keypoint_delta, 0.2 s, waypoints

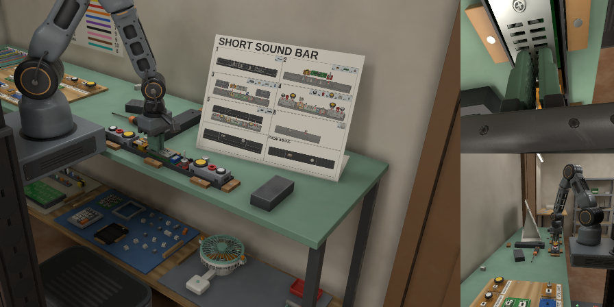R -202 653 1289, 0 100 0, -60 0 -80, 8. Base. Camera 695, 2 46 89, 100 -4 0

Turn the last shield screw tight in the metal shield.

R495499496505500488495500514 B500500500
